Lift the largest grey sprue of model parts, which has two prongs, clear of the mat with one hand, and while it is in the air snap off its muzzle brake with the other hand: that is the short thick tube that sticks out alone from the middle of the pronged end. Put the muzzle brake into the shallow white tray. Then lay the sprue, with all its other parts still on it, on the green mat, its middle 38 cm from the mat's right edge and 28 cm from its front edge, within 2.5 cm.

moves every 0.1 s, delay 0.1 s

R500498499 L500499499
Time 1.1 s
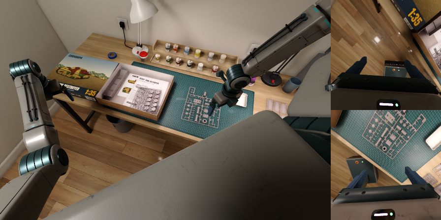C558 R559656345500600500590500544110e605523340 L367656354500600500590500544110e405619274

hold
R502498501501500500500
R504497505502501499500
R508496510504502499500
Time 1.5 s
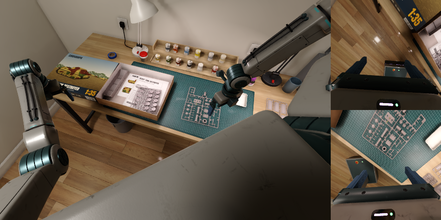C558 R559656346500600500590500544110e605523339 L367656354500600500590500544110e406619274

R511494515505502499500
R515493519506503499500
R518492521507504498500 L500498498
R522492524508505498500
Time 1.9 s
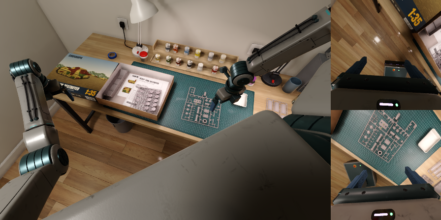C558 R564655352502600506591496541110e612525335 L367656354500600500590500544110e406619274

R524492525508505497500
R527493525508506497500
R528494524507507497500
R529495521507508498500
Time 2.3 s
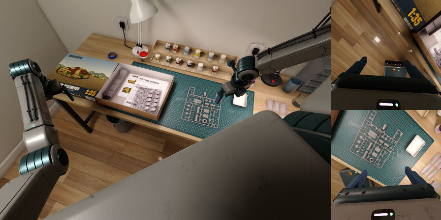C558 R572653361505599515593490534110e623532325 L367656354500600500590500544110e405619274

R528497519506509498500
R526501514504509498500e523546465
R524504511503509498500e515546471
R518508507501509499500
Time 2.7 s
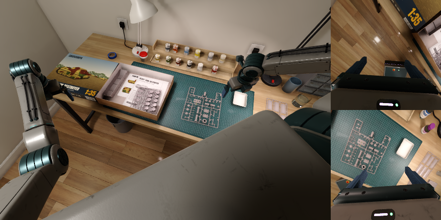C558 R582653369510597520596486523110e634548311 L367656355500600500590500544110e405619274

R513511504500509500500
R508514501498508501500
R501516499497507502500
R495518497496506502500
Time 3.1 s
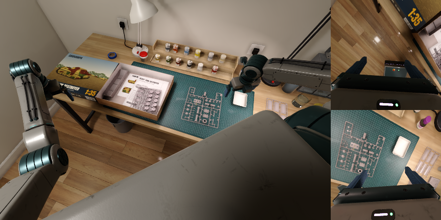C558 R586658371511598518598486513110e638568300 L367656354500600500590500544110e405619274

R488519496495505503500
R483518495494503504500
R478517495494502504500
R476515495494501504500
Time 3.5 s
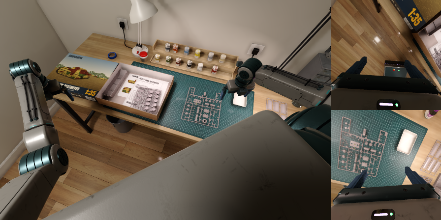C558 R582665370508599511599491508110e633591293 L367656354500600500590500544110e405619274

R475514495494501504500
R476511496495501504500
R478508496496500504500
R481506496496499503500
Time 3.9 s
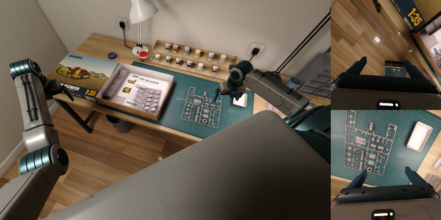C558 R574670369503600504600497507110e624608291 L367656354500600500590500544110e405619274

R486504497497499502500
R490502497
R495500498499500501500
R498499498
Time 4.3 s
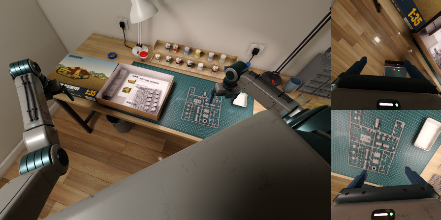C558 R569672368500600500600500508110e618615291 L367656354500600500590500544110e406619274

hold
hold
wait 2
R500497498
hold
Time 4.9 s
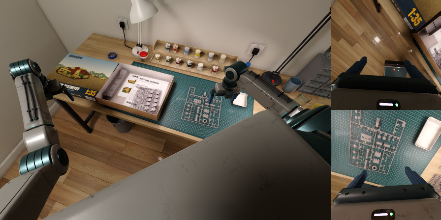C558 R569672368500600499600500508110e617615292 L367656354500600500590500544110e405619274

R500497498
hold
hold
R501499502500501500460 L503499500501500498460
R504501508501503500500 L508500502503500496460
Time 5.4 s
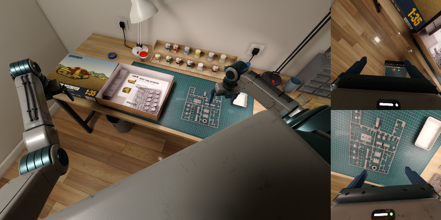C558 R569672368500600499600500508110e618615292 L367656355500600500590500544110e405619274

R508505518501507500500 L518500506506500492460
R512508528500510500500 L527501510508500489500
R516511538500513500500 L536501514511499485460
R519513544500515499500 L541502517512499482469
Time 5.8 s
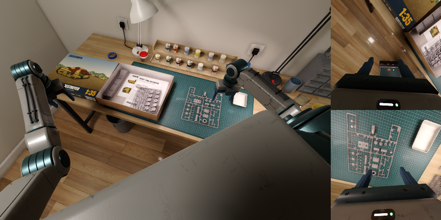C558 R572674375500600500600500499071e615616294 L374657358510599507589488543060e406620274

R519516544501515499500 L544502517513499481500
R519519542501515499500 L544501518514500481500
R516526536501512500500 L544500517514500480500
R513533530501510500500 L544499517514500480500
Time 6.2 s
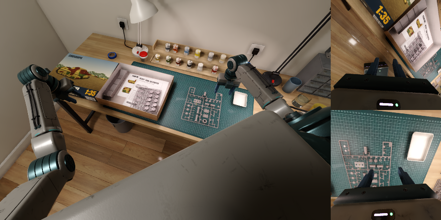C558 R579681391500600499598500481070e606620303 L390658364532592523583461540040e409624271

R510537522501507499500 L541499515513499482500
R507536516501505499500 L536498513511499484500
R504528510501503499500 L526499509508499488500
R503519506501502500500 L516498506506500492500
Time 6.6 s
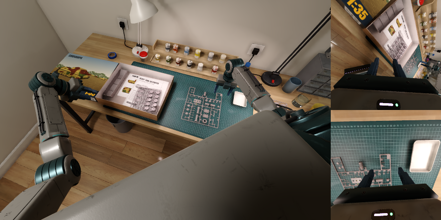C558 R583694399500600499596500473070e595624309 L404658370550579536572439533040e413627268

R501509502 L508499502
hold
hold
hold
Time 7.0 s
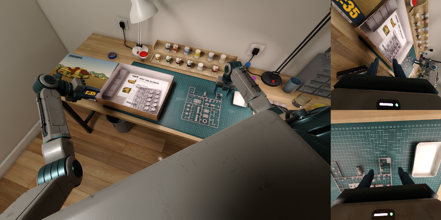C558 R583698400500600500596500471070e591625311 L407658371554575538569434531040e414628268

hold
hold
L499498498
hold
hold
L500498498
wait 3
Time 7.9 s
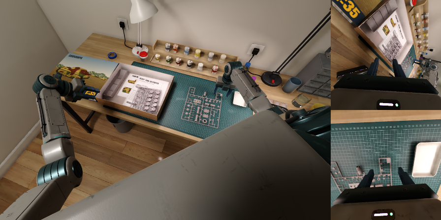C558 R583698400500600500596500471070e591625311 L407658371554575538569434531040e414628267

R499499499500500500488
R499501499
R499503499
R499505499
R499505499
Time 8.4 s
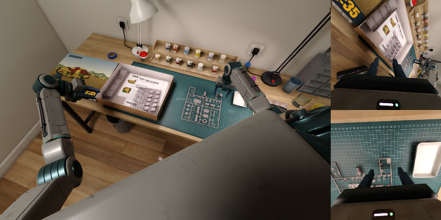C558 R583699400500600500596500471059e591625312 L407658371554575538569434531040e414628267

R499505499
R499505499
R499505499500501500500
R499505499
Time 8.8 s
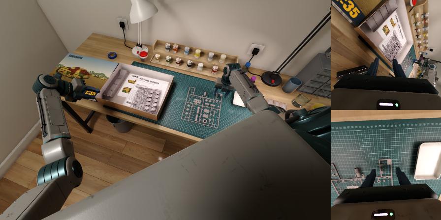C558 R583702400500600500596500471058e589625312 L407658371554575538569434531040e414628267

R500504499
R500504499
R500504499
R499505499
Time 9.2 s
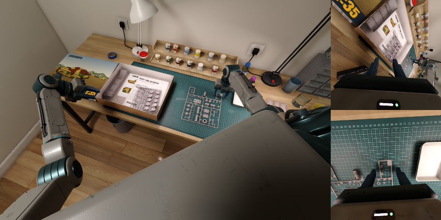C558 R583704400500600500596500471058e588626313 L407658371554575538569434531040e414628267

R499505499
R500505499
R500505498
R500504498
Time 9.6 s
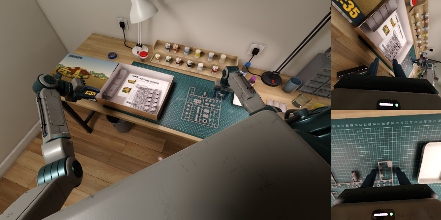C558 R583706401500600500596500471058e587626313 L407658371554575538569434531040e414628267

R500498499
hold
hold
hold
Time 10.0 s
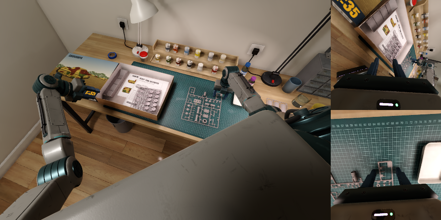C558 R583706401500600500596500471058e586626313 L407658371554575538569434531040e414628267

R499498498
hold
R499498498500500500474
hold
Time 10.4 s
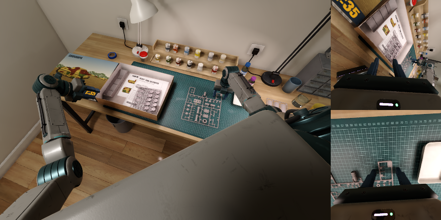C558 R583706401500600500596500471058e587626313 L407658371554575538569434531040e414628267

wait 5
R500498499501500500490
hold
hold
hold
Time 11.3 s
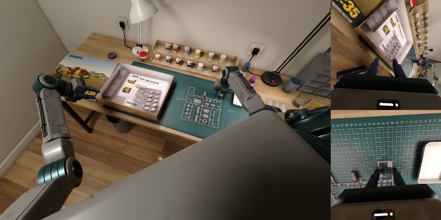C558 R583706400500600500596500471039e587626313 L407658371554575538569434531040e414628267

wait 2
R498494498500500500500 L504499500501500498500
R496489497500501500500 L509499502502500496500
R493479496500504501500 L518500505505500492500
R490470495499506501500 L527501508507500488500
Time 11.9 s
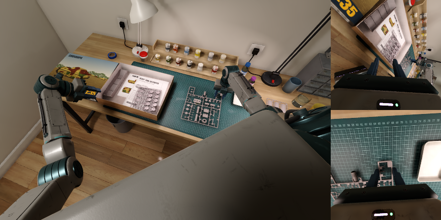C558 R582704400500600500595500470038e587626312 L409658371556573539567432530040e415628267

R483463492499509502500 L535502510509499485500
R475462488498511503500 L541502512510499482500
R465467484498513504500 L543502513511499481500
R456473481498515504500 L543502514512499480500
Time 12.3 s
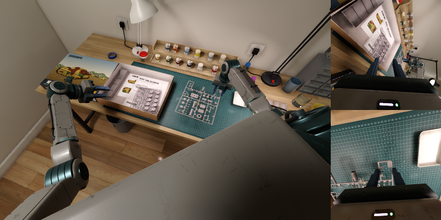C558 R575692398498600499591502459038e592626310 L422659376568556547553418522040e419630266

R449477479498517504500 L543501514512499480500
R446480477498517504500 L541502513511499481500
R445481477498517504500 L538501511510500482500
R445481477497517505500 L534501510509500484500
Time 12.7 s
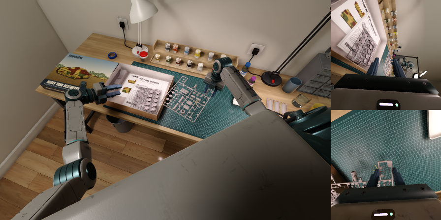C558 R558685390493600498581505441038e590629306 L437660381579531553531405510040e425631267

R445481477497518505500 L525500507507499488500
R445481477498518505500 L517499504505499492500
R449482479498516504500
R455484481498514504500 L503498499
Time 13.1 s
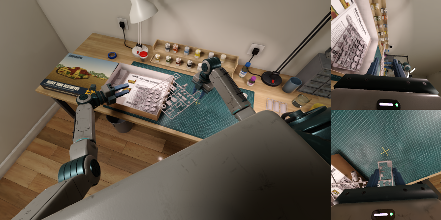C558 R538679383487599498565507425038e582635302 L446661384582515556517401502040e428630269

R467488486498510503500
R478492490499507502500
R489495495
hold
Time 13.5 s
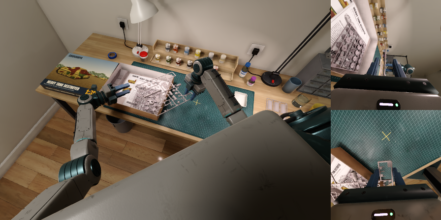C558 R527675379484599498556507417038e575638300 L447661384582515556517401502040e429630269

hold
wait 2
L502499500
L507500503
L515502509
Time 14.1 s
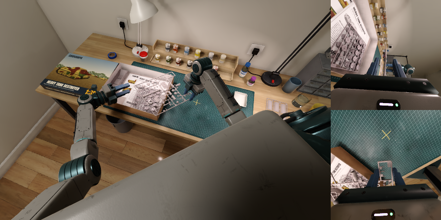C558 R526675378484599498555507417038e574639300 L447661384582515556517401502040e428630269

L522503514
L526505516
L526505516499500499500
L521503512
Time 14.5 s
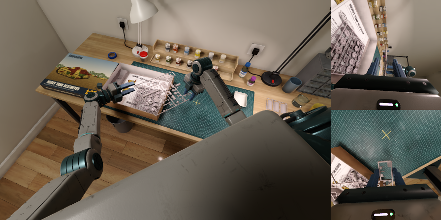C558 R526675378484599498555507417038e574639300 L453662389582515556517401502040e430626274

L513501508
L506500503
hold
L500498498
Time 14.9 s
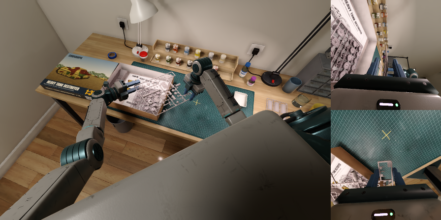C558 R526675378484599498555507417038e574639300 L459664393582514555516401503040e431621280

L500497498500500500460
hold
L500498498
hold
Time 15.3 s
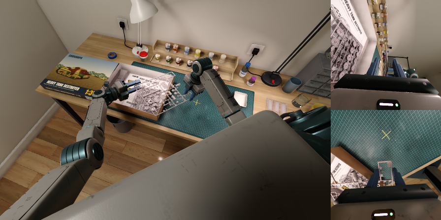C558 R526675378484599498555507417038e574639300 L459664393582515555516401503040e431621280

hold
hold
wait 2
R499498499501500500515
hold
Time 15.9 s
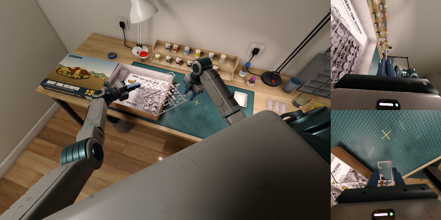C558 R526675378484599497555507417038e574639300 L459664393582514555515401503004e431621280

hold
hold
R500498499
R501495499
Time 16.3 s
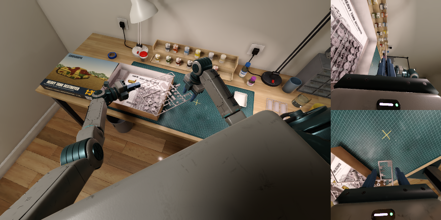C558 R526675378484599498555507417053e574639300 L459664393582515555516401503004e431621280

R501492500
R499486503
R495483509500500500478
R488482521
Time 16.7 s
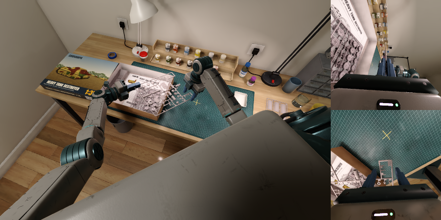C558 R526673379484599498555507417053e574638301 L459664393582515555516401503004e431621280

R481485532
R476489539
R476493539
R480495530
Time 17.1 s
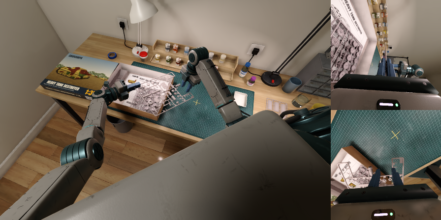C558 R521668389484599498555507417031e565636310 L459664393582515556516401503004e431621280

R487496520
R494497509
L501497497
hold
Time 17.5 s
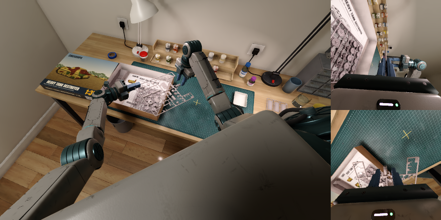C558 R516667398484599498555507417031e557633317 L460664393582515555516401503004e432621279

hold
hold
hold
hold
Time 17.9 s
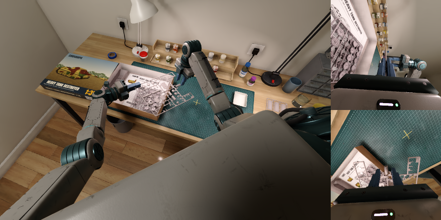C558 R516667398484599498555507417031e557633317 L460664393582515555516401503004e431621280

hold
L500496497
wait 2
R499498499
hold
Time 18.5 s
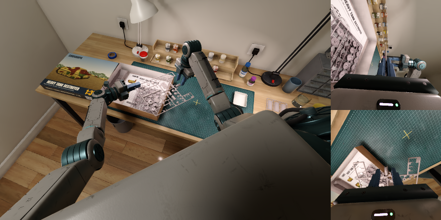C558 R516667398484599498555507417031e557633317 L460664393582515555516401503004e432621279

hold
R499501499
R499505498
R498511498
R497516498
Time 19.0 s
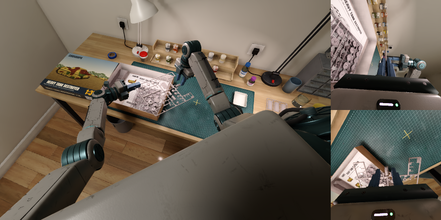C558 R515668398484599498555507417031e556633317 L460664393582515555516401503004e432621279

R497515499
R497511498
R498505499
hold
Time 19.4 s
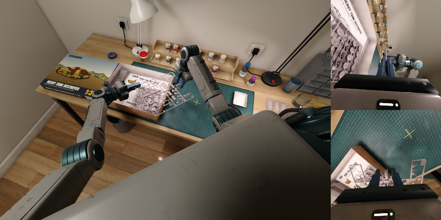C558 R515673398484599498555507417031e555634315 L460664393582515555516401503004e432621279

hold
R500498498500500499476
hold
hold
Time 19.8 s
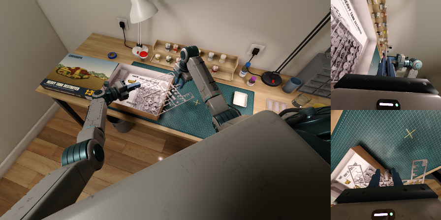C558 R514674398484599498555507417031e555634315 L460664393582515555516401503004e432621279

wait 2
L500498498
hold
R500498499501501499495
R500498499502501497500
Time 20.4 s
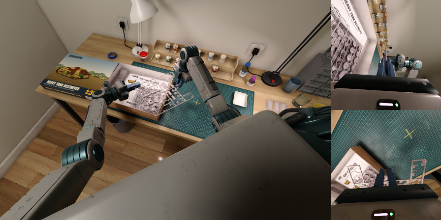C558 R514674398485599498555507417011e554634315 L460664393582515556516401503004e432621279

R500497499504501494500
R500496499506501491500
R500496499507501490500
R500496499507501490500
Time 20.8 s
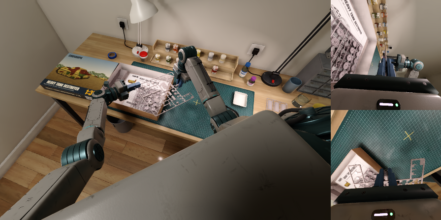C558 R515674398491600502555507417011e552635314 L459664393582515556516401503004e432621279

R500496499506500492500
R500496499504500493500
R502495500
R504493501
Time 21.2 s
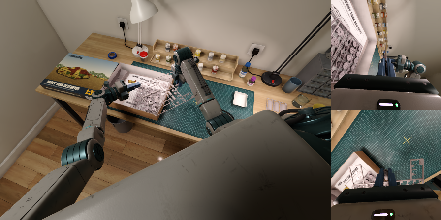C558 R515673398501600509555507417011e549637311 L460664393582514556516401503004e432621279

R508488504
R510484505501500500500
R509484504
R507488502
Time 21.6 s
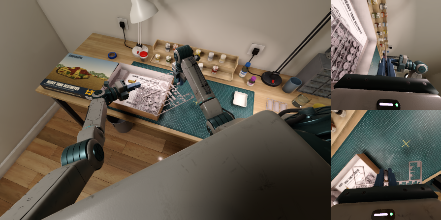C558 R517670400503599510555507417011e550636313 L460664393582515555516401503004e432621279

R504493501
hold
hold
hold
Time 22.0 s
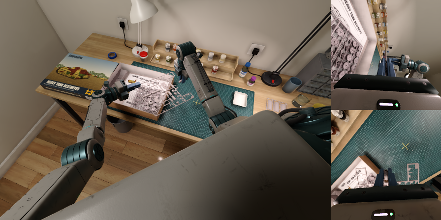C558 R519667401503599510555507417011e551635314 L460664393582515555516401503004e432621279

R505498498500499500500
R512499497500498500500
R525499497499496500500
R538500496499493500500
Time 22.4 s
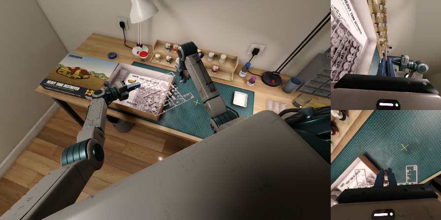C558 R522667400503599510557507418011e553635314 L460664393582515555516401503004e432621279

R550500496498491500500
R557502495498489500500
R560502495498488500500
R561505495498488500500
